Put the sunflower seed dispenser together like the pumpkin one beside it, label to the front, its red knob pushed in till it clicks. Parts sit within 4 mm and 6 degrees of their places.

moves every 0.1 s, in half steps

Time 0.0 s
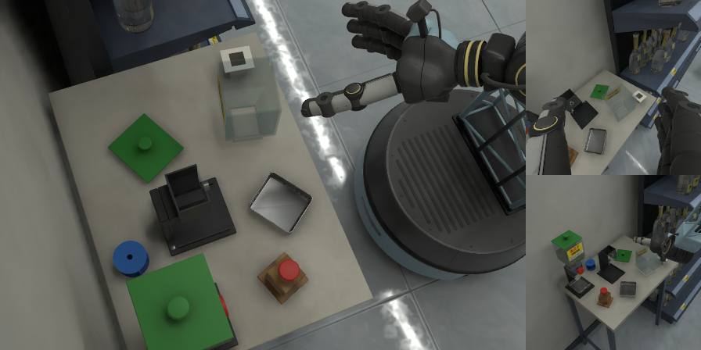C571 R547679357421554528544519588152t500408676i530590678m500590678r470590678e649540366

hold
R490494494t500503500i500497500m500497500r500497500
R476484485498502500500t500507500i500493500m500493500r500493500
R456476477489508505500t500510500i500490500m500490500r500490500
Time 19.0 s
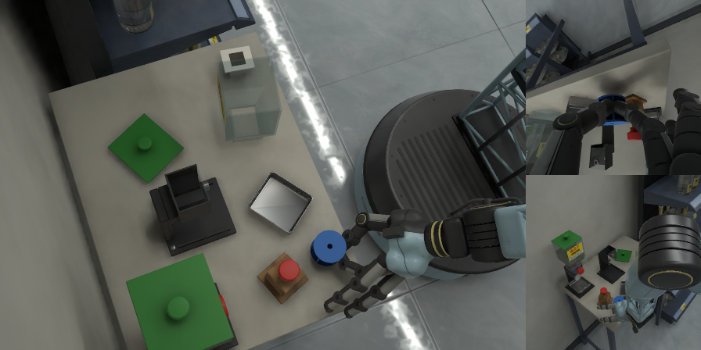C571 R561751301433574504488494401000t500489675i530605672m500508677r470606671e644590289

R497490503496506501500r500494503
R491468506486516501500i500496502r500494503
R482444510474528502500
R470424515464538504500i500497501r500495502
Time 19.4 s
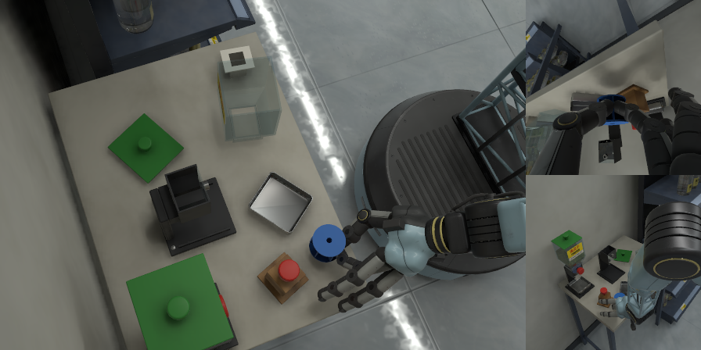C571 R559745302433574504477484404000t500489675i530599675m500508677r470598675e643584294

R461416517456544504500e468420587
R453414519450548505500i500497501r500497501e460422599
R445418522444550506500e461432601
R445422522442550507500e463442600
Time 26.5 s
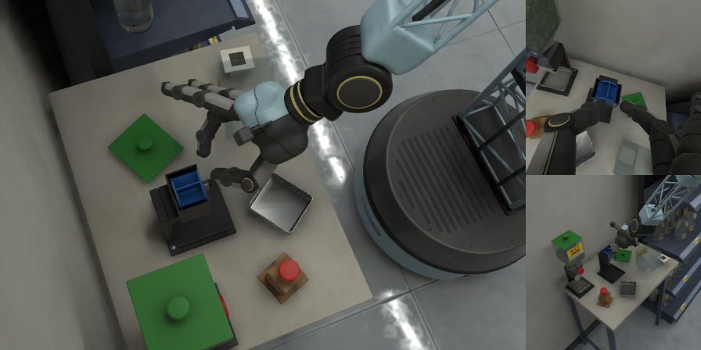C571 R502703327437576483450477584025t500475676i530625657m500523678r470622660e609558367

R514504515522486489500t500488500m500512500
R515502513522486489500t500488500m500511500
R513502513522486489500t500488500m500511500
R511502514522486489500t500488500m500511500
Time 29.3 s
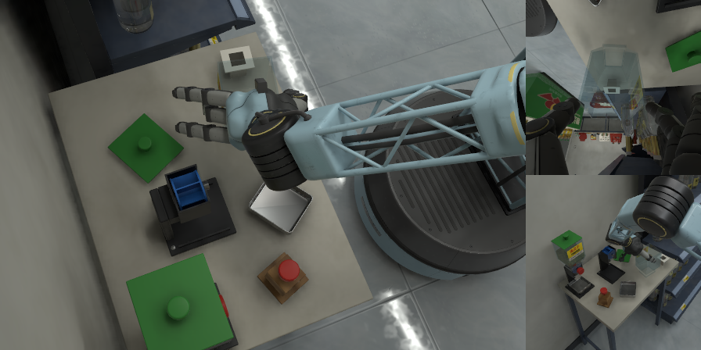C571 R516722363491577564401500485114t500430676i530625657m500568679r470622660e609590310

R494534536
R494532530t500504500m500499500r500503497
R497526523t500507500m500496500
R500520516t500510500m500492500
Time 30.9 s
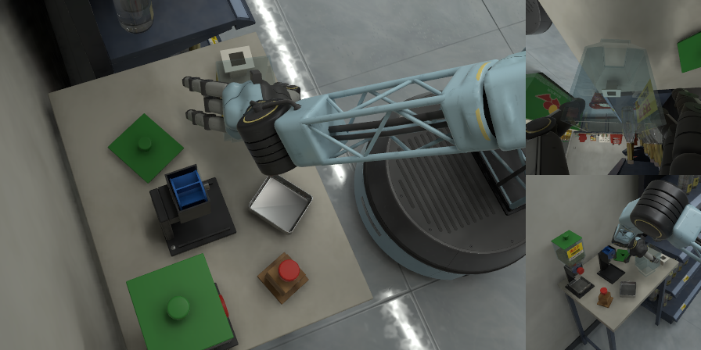C571 R515728369491577563401500485094t500440676i530603672m500557678r470601674e604595311

R500470500t500521499i500492504m500468496
R500466500t500520499i500494503m500469496r500497501
R500478500t500519499m500470496
Ri500497501r500498501
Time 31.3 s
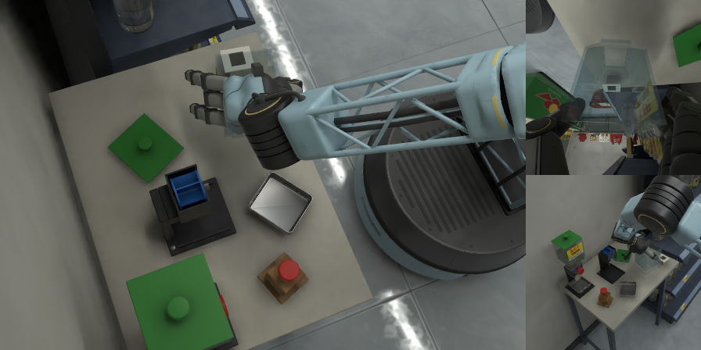C571 R515723369490577563401500485094t500440676i530596676m500557678r470597675e606591313

R500498502m500469496r500497501
Rt500525498i500499500m500461494
Rt500526498m500460493
Rm500460493
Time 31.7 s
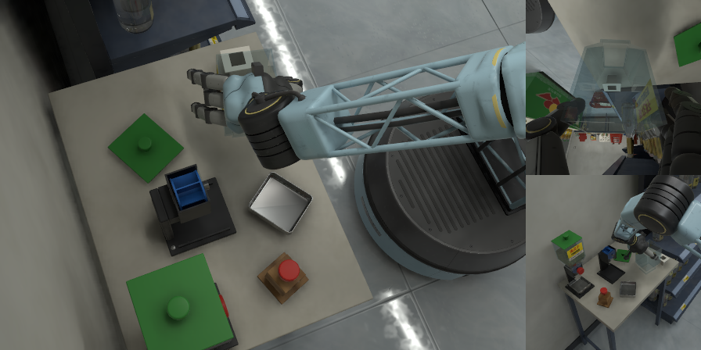C571 R515723370491577563401500485093t500440676i530594676m500557678r470594676e606591313

R507490494500494500500
R518472488500484498500
R528456479499468494500
R534454470496452491500
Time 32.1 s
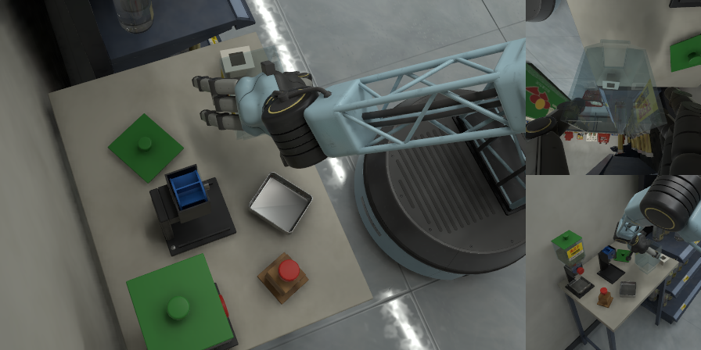C571 R519717366482578560405503468093t500440676i530594676m500557678r470594676e612584313

R534456468492442490500
R528458469486438491500
R523460473484438491500e549414575
R516460472484436493500
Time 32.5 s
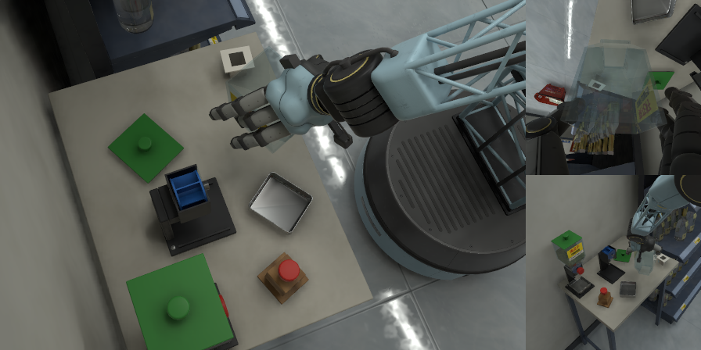C571 R525709359464585539431504428093t500440676i530594676m500557678r470594676e625565325

R512462473487438497500
R507466476489444498500
R504470479491450498500
R500474484494458499500
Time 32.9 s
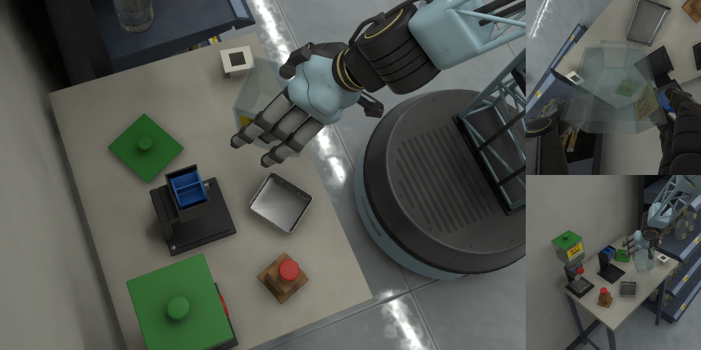C571 R526702353454587515467499406093t500440676i530594676m500557678r470594676e630552344

R497478488496468501500
R497484488498472500500
R498486490498474500500e499486551
R496484493496474501500e498488556
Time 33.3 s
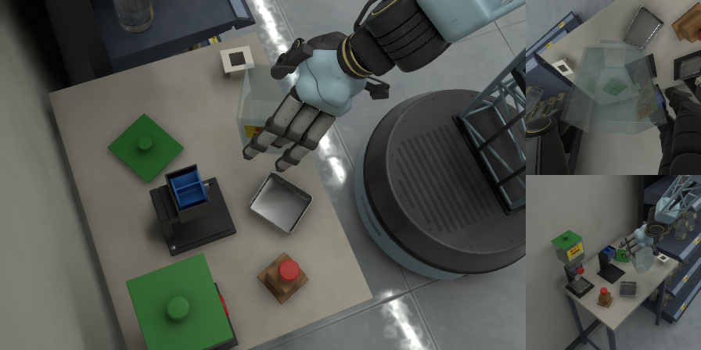C571 R525699350451587504488497401093t500440676i530594676m500557678r470594676e631548356

R496482491496476501500e496488558
R496486493498478500500e495490554
R496488493498480500500
R496488493498482500500
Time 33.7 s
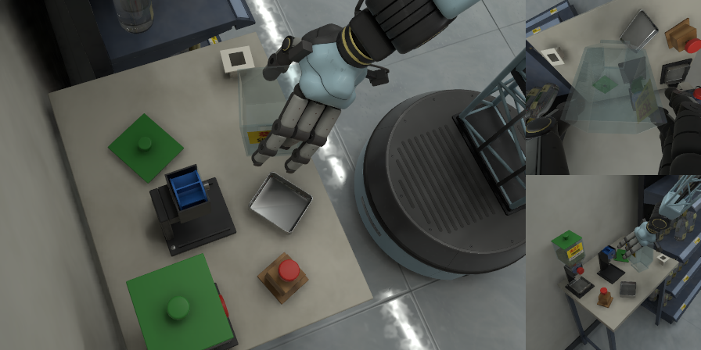C571 R524696348451587494504496400093t500440676i530594676m500557678r470594676e630546367

R497488495498482500500
R499490494498482500500
R497490495498482500500
R496488493498482502500e493500542
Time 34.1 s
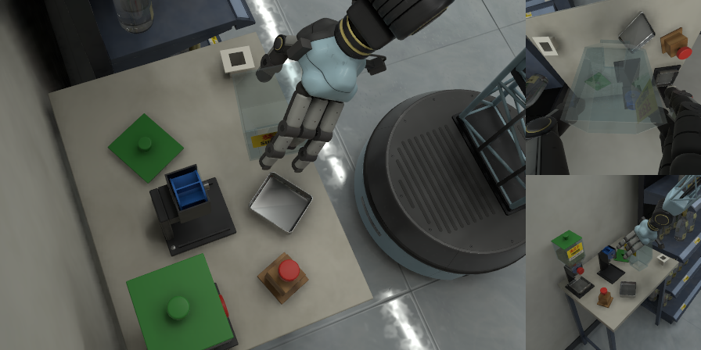C571 R524694346452586487518495402093t500440676i530594676m500557678r470594676e629545378

R496488493498482502500e493500542
R496488491500480500500e490504549
R493488495500480500500
R495490495498482500500
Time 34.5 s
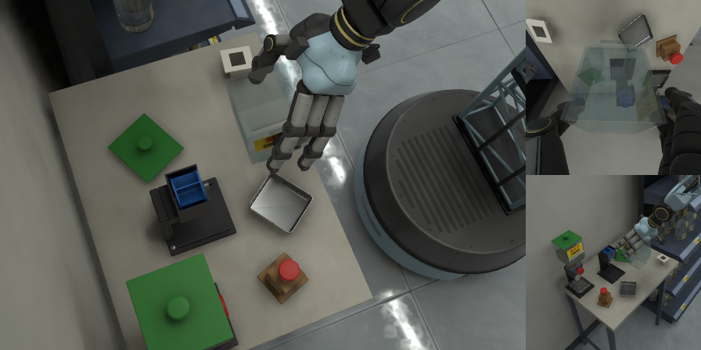C571 R523691345453586480532496406093t500440676i530594676m500557678r470594676e627546387

R494490493498482500500
R494488493498480500500e486510550
R492488493498480502500e490510547
R494488491498480502500e488512548
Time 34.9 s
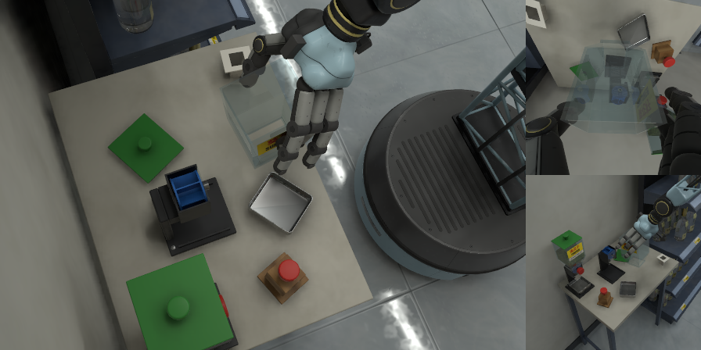C571 R521689343456585473546496411093t500440676i530594676m500557678r470594676e625547397

R492488492500476500500
R488484490500470500500
R485482489498468502500e475528575
R485482489497468503500e473532575
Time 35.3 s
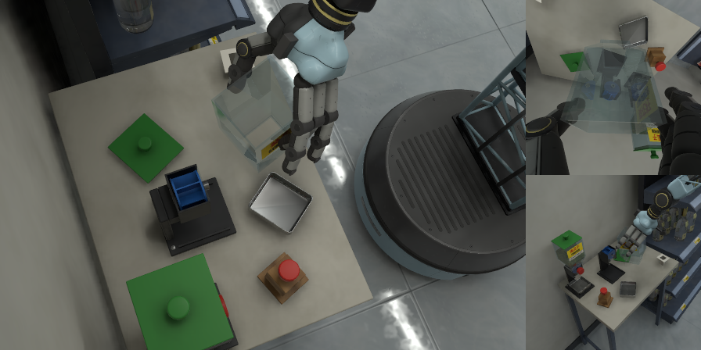C571 R519686340462585464564496424093t500440676i530594676m500557678r470594676e621552411

R484480485497462503500e467544583
R478476484496456501500
R472474484494450501500
R469474482493450504500
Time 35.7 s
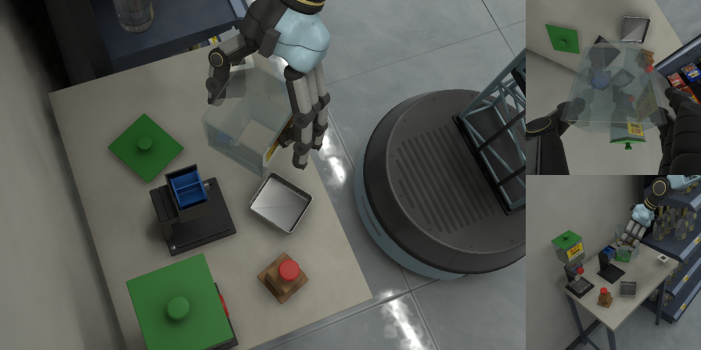C571 R514681336476583451587495450093t500440676i530594676m500557678r470594676e612563430

R468476483493452504500
R468476483492452502500
R465478481490452502500
R463482481488454503500
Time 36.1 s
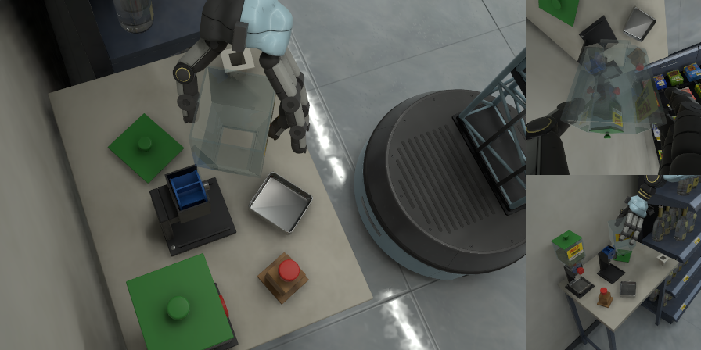C571 R507676332495580440599495485093t500440676i530594676m500557678r470594676e598583443

R463484479487454505500
R456486477485452505500
R450490476485452507500
R450504478490456508500
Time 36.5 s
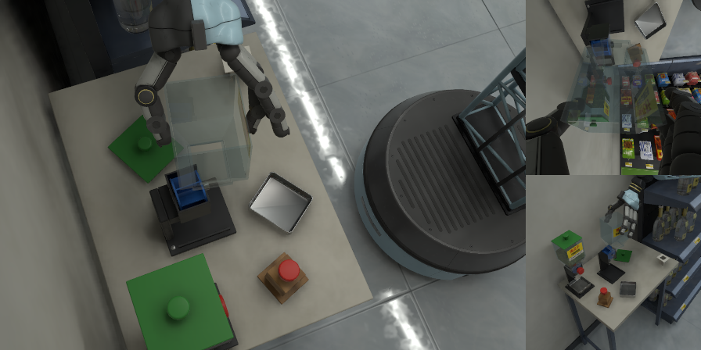C571 R498673327515574434598500522093t500440676i530594676m500557678r470594676e582606442

R455514479494462511500e435592457
R466524483498476509500e451586472
R477530491e471564490
R493518495500500500500
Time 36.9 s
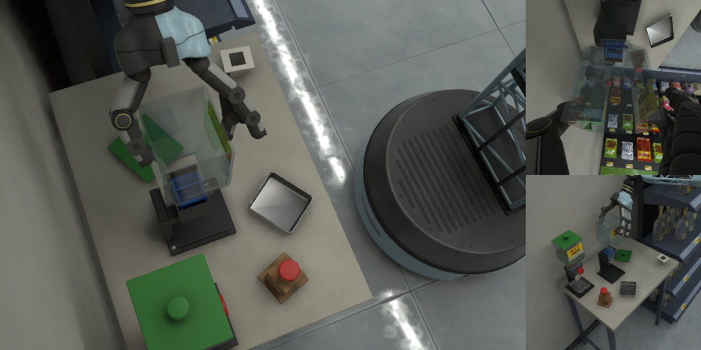C571 R491679324522573436593504537093t500440676i530594676m500557678r470594676e571623436

hold
hold
hold
R502504498500500502500e499510504
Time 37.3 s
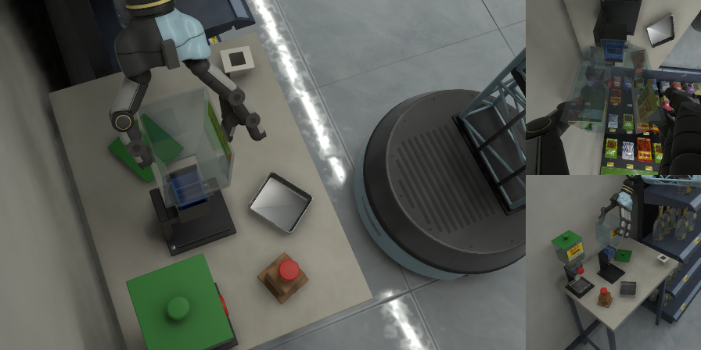C571 R491679324522573435593505536093t500440676i530594676m500557678r470594676e571624436

R505510495500502502500e498518509
R507512492500502502500e500516510
R507510492e500516508
R505512495500500502500e497514505
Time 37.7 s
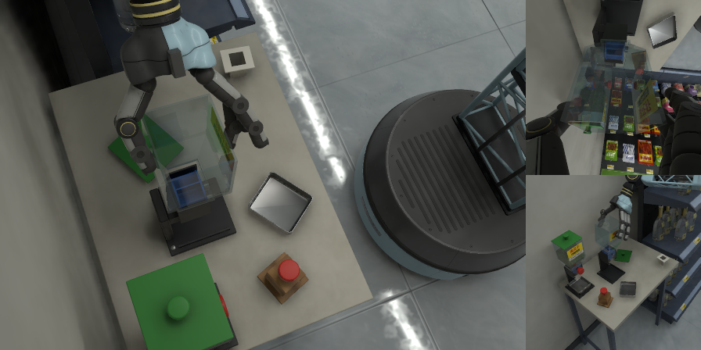C571 R493682323520574436593506536093t500440676i530594676m500557678r470594676e571628437

R500512498
R499506496
R498502492
R495502489503500497500
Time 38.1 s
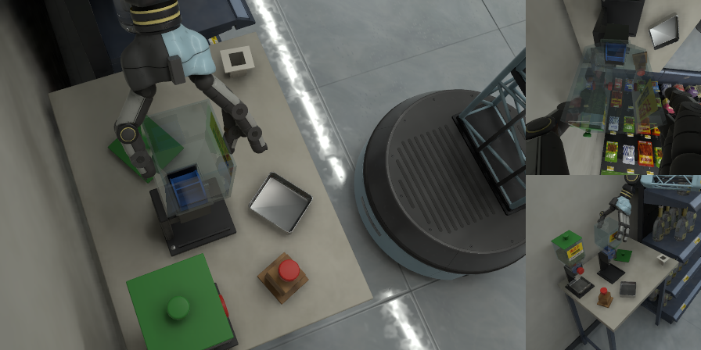C571 R492684322520574436593506536093t500440676i530594676m500557678r470594676e570629437

R493504487509500494500
R493504487511500494500
R495506489509500496500
R497506497506502499500
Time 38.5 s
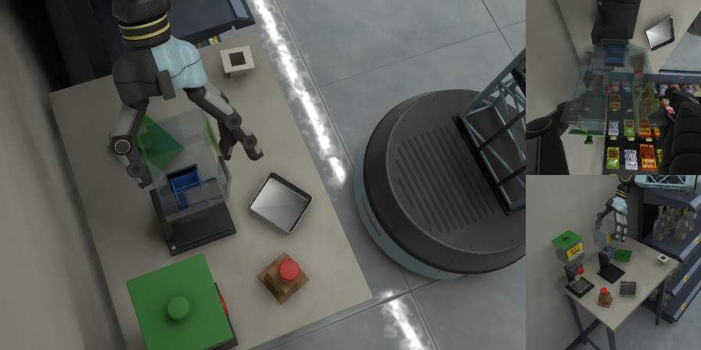C571 R491685319523577441593499536093t500440676i530594676m500557678r470594676e567628430

R500506500
hold
R500502502
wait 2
Rt500514500m500479499
Rt500501500m500500501
Rt500499500m500501500
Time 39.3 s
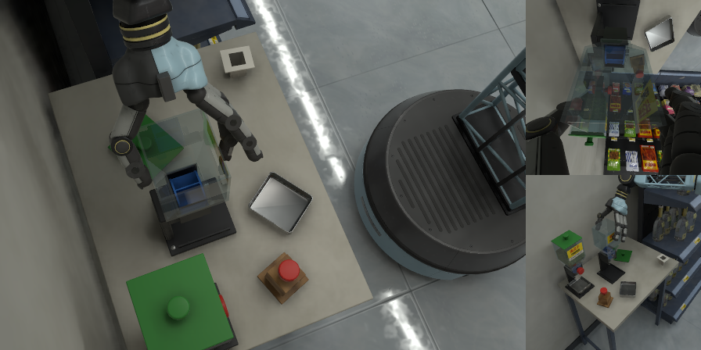C571 R491685319523578441594499535096t500439676i530594676m500559679r470594676e567628430

hold
Rt500499500m500499500
Rm500501500
Rm500501500
Rm500499500
Rt500488500i500530481r500530481
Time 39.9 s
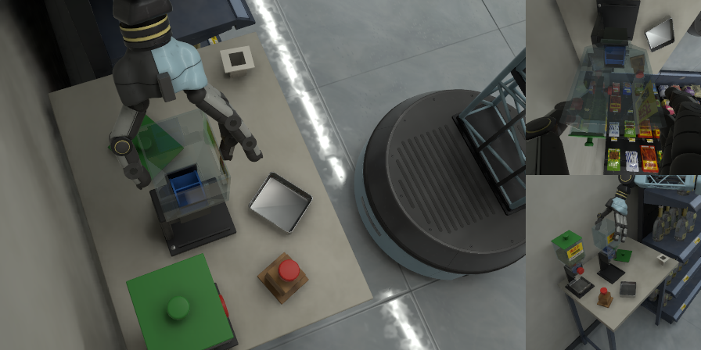C571 R491686319522578441594500535099t500437676i530594676m500560678r470594676e567628430

R497488507t500493501i500528483m500492500r500528483
R494468518t500499501i500514492m500491500r500514492
R489450527t500508501i500493505m500481499r500495503
R488442531t500502499i500505495m500513500r500505495
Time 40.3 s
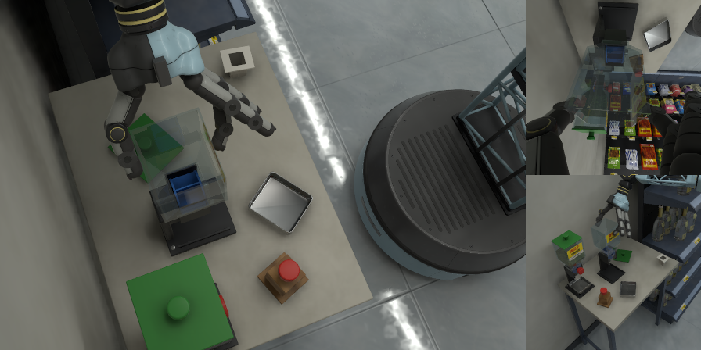C571 R489680323522578441594499535097t500432677i530616664m500552678r470616664e568625431

R493438532m500517499r500508493
R501434533t500500498m500518498
R526440527500502502500m500506499r500504497
R558452520503504505500m500499500
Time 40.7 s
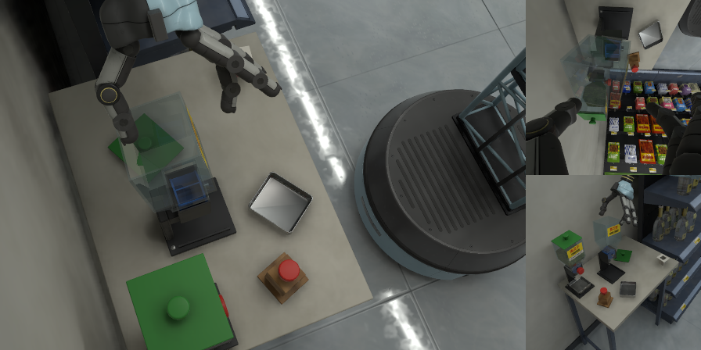C571 R490667329521578441594500534113t500433676i530624657m500569677r470624657e572618434

R583466513507514505500t500499500e562438570
R593482502509526502500
R592502492510536498500t500505500m500496500
R589516485509542496500t500509500m500493500
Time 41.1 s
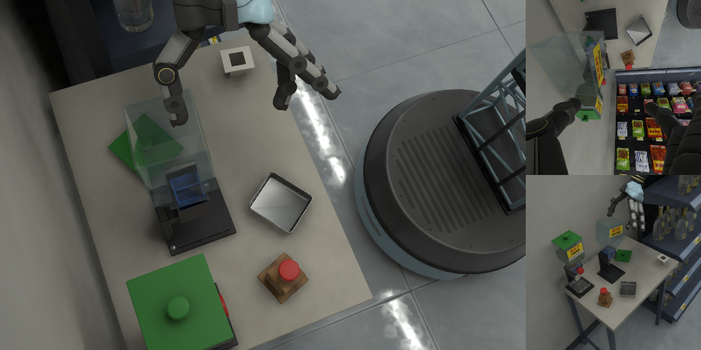C571 R509663330509582444599501517110t500433675i530625657m500566678r470625657e588601448

R582528480507546496500t500511500m500490500
R573536476505546495500t500509500m500489500
R564542474503546495500m500489500
R557550469503544495500t500505500m500489500
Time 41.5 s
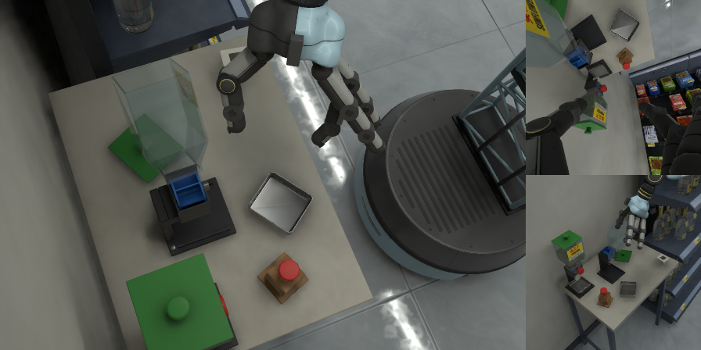C571 R524670326492585447598498481087t500443675i530625656m500553678r470625657e603581447

R552552468501544496500t500505500m500489500e542420440
R544554468500542498500t500507500m500488500e535428427
R538556469498540498500t500509500m500488500e531428409
R532550470498534498500t500511500m500495500e528436402
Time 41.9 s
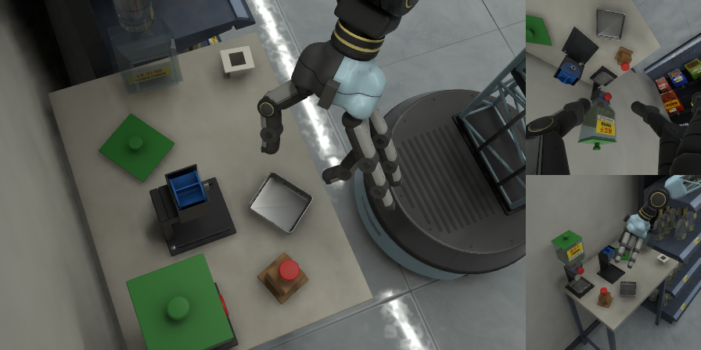C571 R534682319477585452587496451067t500450675i530625656m500540678r470625657e611564430

R522538477498524498500t500512500m500496500e522452413
R515530484498518500500t500501500i500500501m500497500e515464427
R512528487498518500500t500507499i500498503m500485497r500497502e513470430
R513528485498518500500t500502500i500500501m500499500r500499500
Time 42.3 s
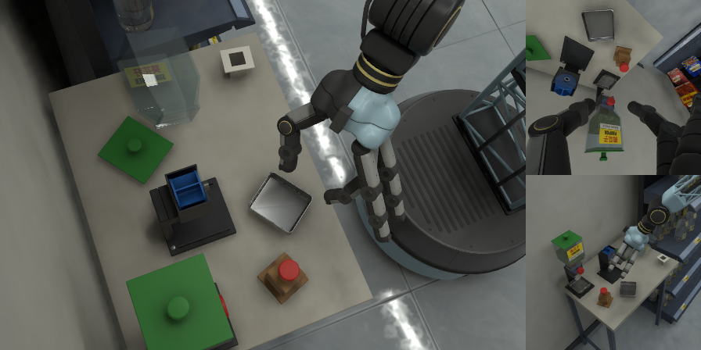C571 R538690315470584455577494437052t500458675i530625657m500533677r470624658e615556413

R513528483500516500500t500505501m500502501r500501499
R511524485500514500500t500502500m500502501
R508522488498512500500t500509498i500497502m500486496r500496503
R508522488498510500500t500502500i500501499m500501500r500500501
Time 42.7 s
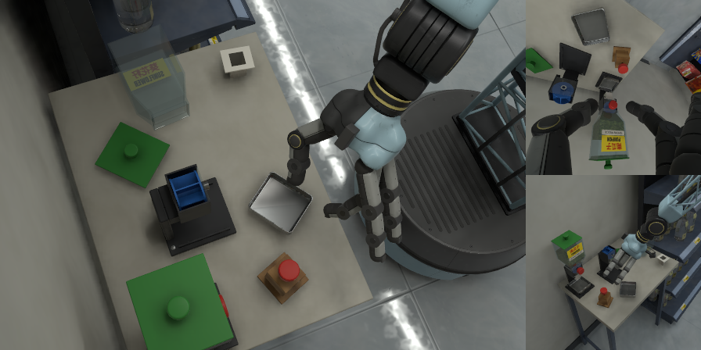C571 R540695312465583457570493429043t500463675i530623658m500529677r470624658e618551398

R508520488498510500500r500501499
R508520488498510500500i500502498
R508520488500512502500
R506520489500512502500
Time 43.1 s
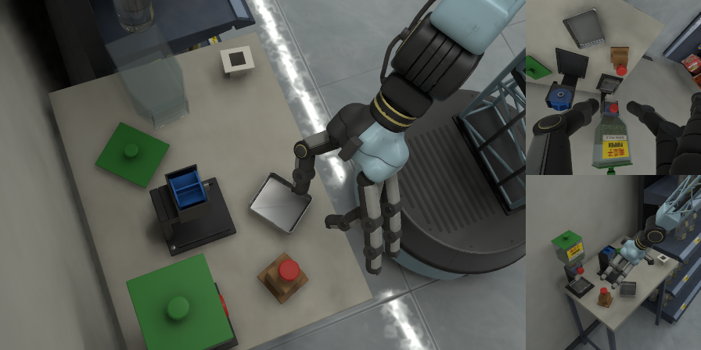C571 R541700310461583459564492424047t500463676i530624657m500534678r470624657e619550385

R507522486498512502500
R507526486498512502500e503504440
R505528487498512502500e498508445
R506530489498512500500e498508445
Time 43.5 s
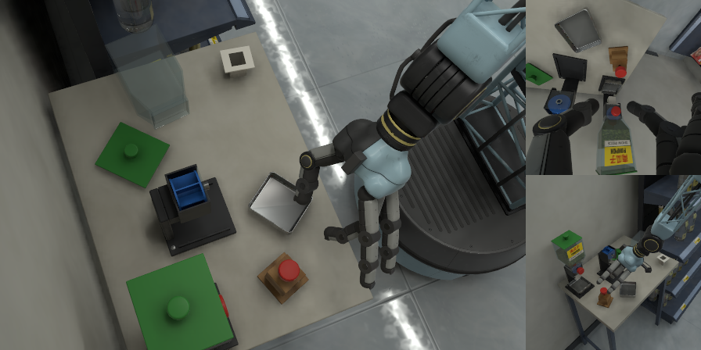C571 R542705307457581461557492418047t500463676i530624657m500534678r470624657e620551372

R507528484498510502500e497510447
R507528484498510502500e495512450
R506538480499512504500e488520443
R506556472500512508500e474534430
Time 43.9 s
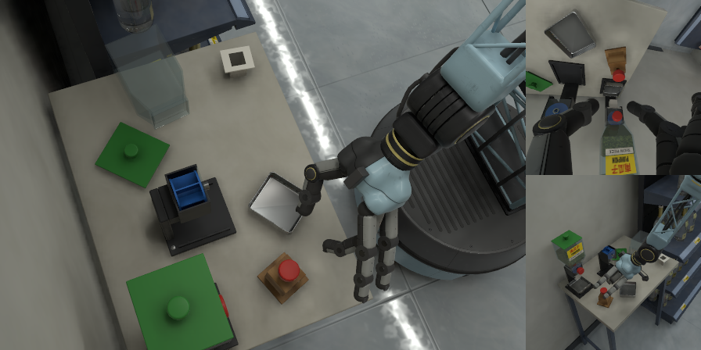C571 R544712303452580464551491414047t500463676i530624657m500534678r470624657e618554361

R507572466503512512500e462548420
R503574465505508511500
R501568467505506511500
R496554472503504512500
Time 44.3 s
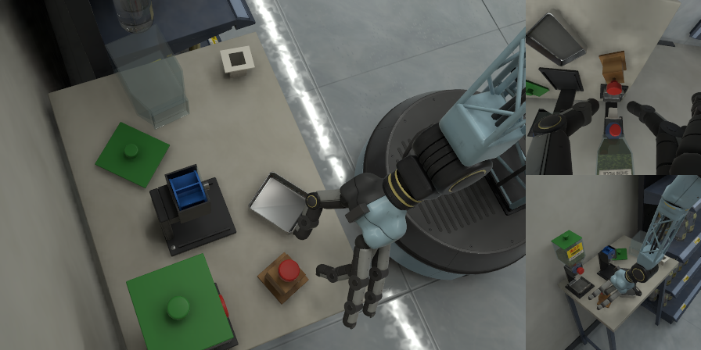C571 R544727296444577469545497411047t500463676i530624657m500534678r470624657e611565343

R496538480502502510500
R496520493
R500506498
hold
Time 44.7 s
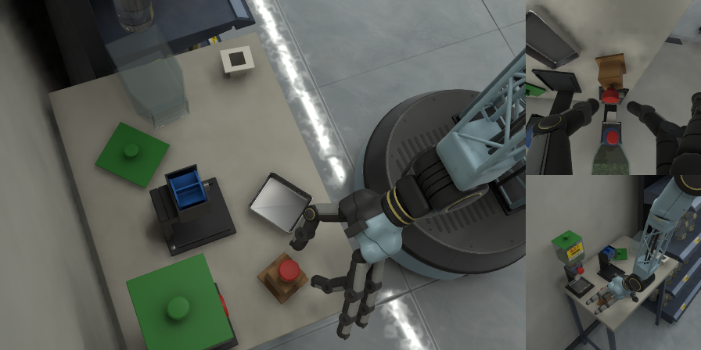C571 R543733293440574470545500411047t500463676i530624657m500534678r470624657e608570336

hold
R485510497
R472522494
R468528493
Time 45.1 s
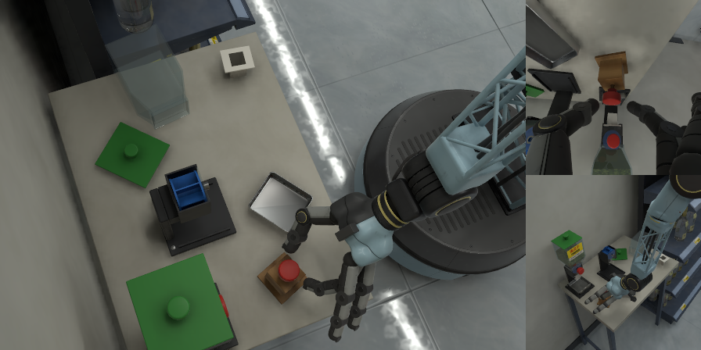C571 R539736292440574470545500410047t500463676i530624657m500534678r470624657e606572336

R474526491t500501500m500499500
R482522494t500505500m500496500e478522494
R487516495e483518498
R493508497t500505500m500496500e492510500
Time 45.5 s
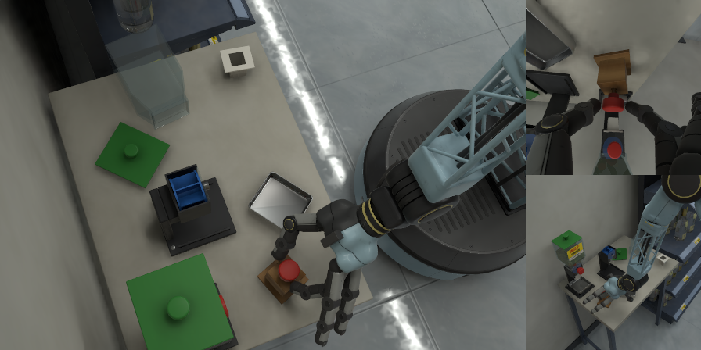C571 R535740291440574470545500411040t500467676i530624657m500531678r470624657e601577334

Rt500505500m500496500e498504500
Rt500505500m500496500
Rt500505500m500496500
Rt500501500m500499500
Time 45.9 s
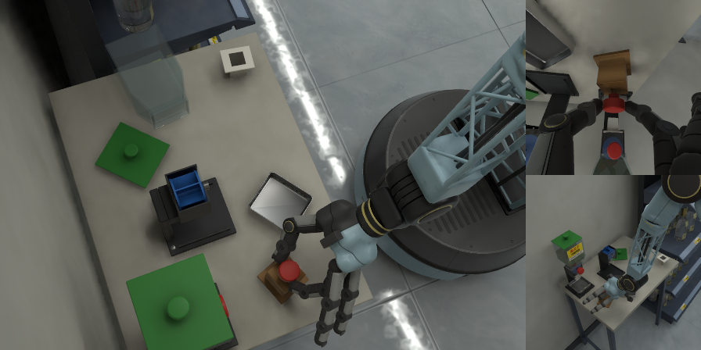C571 R535740291440574470545500411033t500471676i530624657m500528678r470624657e601578334

Rt500513496i500497503m500479493r500497503
Rt500526489i500495505m500460481r500493506
Rt500536483i500493506m500448470r500493506
R500492500t500535483i500492506m500450471r500492506
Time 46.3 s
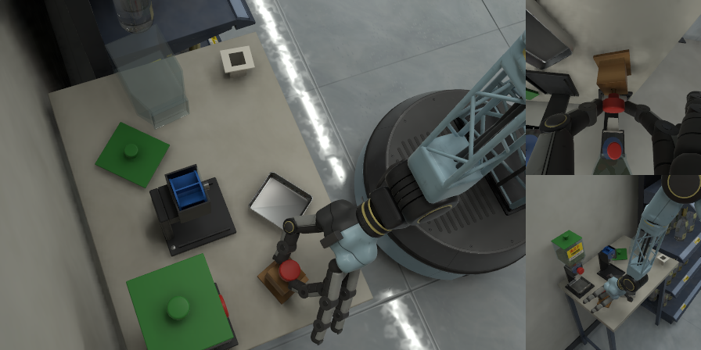C571 R535740291440574470545500411029t500473675i530619662m500525677r470618662e601578334

R500484500t500535483i500492506m500449470r500492506
R500470500i500492506r500492506
R502456500i500492505r500492505
R502444500i500492505r500492505
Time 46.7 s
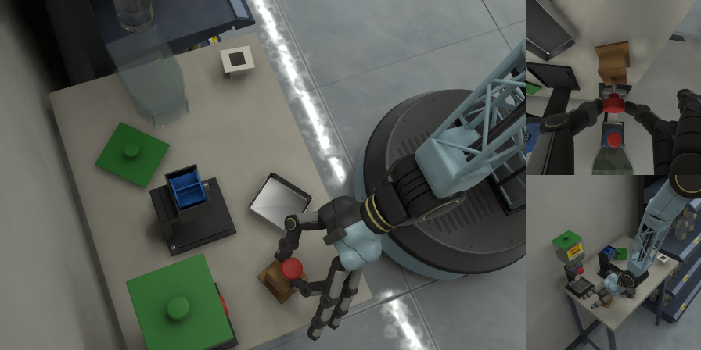C571 R535732290440574470545500411028t500474675i530608669m500525677r470608669e605573336

R500442502i500492505r500492505
R498448500i500492505r500492505
R500460500i500492504r500493504e526472515
R500478500e512484510
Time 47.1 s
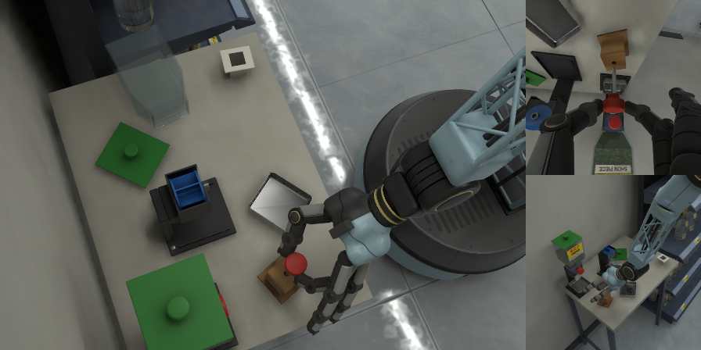C571 R535722291440574470545500411028t500474675i530599675m500525677r470599675e613565340

R500492500e505496503
Ri500496501
hold
R500498502498502500500
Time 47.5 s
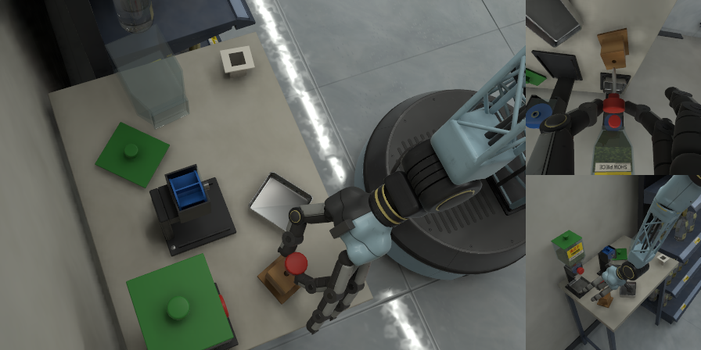C571 R535722291440574470544500410028t500474675i530594676m500525677r470598675e613564340

R501488512489516494500
R503478524477530487500
R506474538463544481500
R506478548456554477500
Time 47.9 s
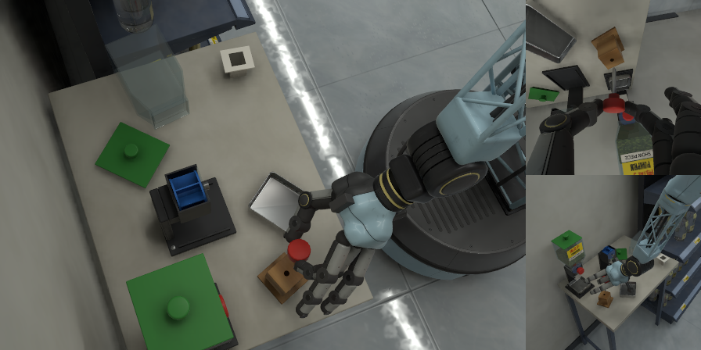C571 R536718297440574470518477404028t500474675i530594676m500525677r470598675e613561348

R504480548452558476500
R506484548452558476500e480490584
R502486549450560478500e477494583
R500490549450562478500e478498578
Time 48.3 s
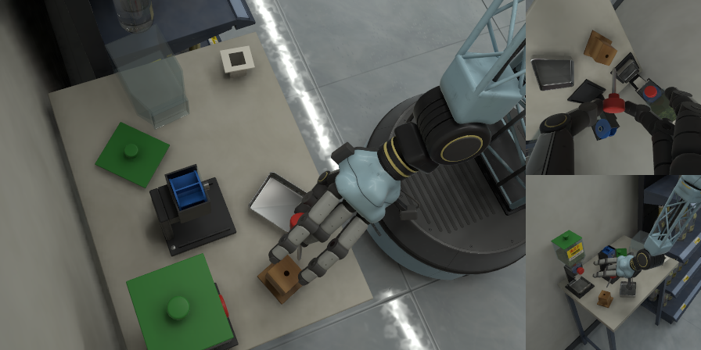C571 R537714307439574471470444423028t500474675i530594676m500525677r470598675e609558365

R500494545448562479500
R498496546449562481500
R496498546447562481500
R495500542447560481500
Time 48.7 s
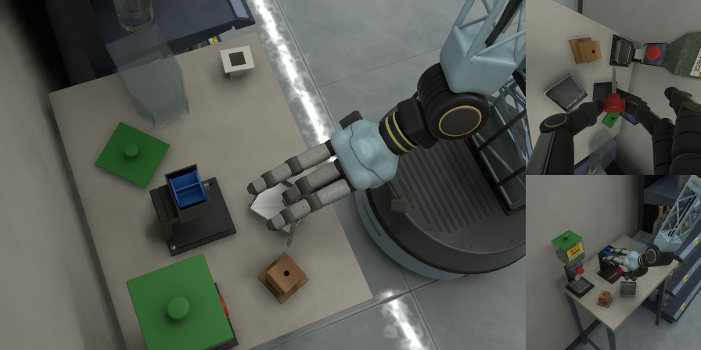C571 R537713317436572472434430473028t500474675i530594676m500525677r470598675e604560381

R491502543445562483500e465528585
R489506541443562484500
R486510540441562482500
R482512539441562482500
